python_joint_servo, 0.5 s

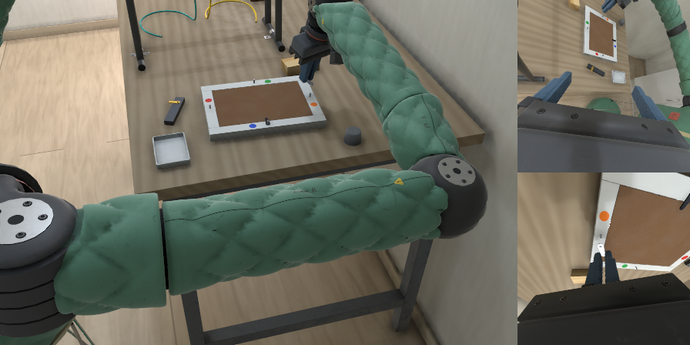R joints 84 37 -77 96 -89 83 163, 837 -77 69, 8 29 -95, -97 25 0, 7. L joints 42 50 0 128 -74 98 22, 578 298 267, 23 -71 -66, -70 -59 39, 110. Torso joints 482. Camera -35 -704 699, 56 51 -65, 66 -76 -2
right.servo_j([1.460, 0.645, -1.336, 1.682, -1.558, 1.446, 2.847])
right.gripper.move(0.007)
left.servo_j([0.732, 0.869, 0.006, 2.234, -1.300, 1.705, 0.383])
left.gripper.move(0.110)
torso.move(0.482)

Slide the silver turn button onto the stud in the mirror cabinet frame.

right.servo_j([1.454, 0.646, -1.339, 1.684, -1.565, 1.440, 2.847])
right.gripper.move(0.004)
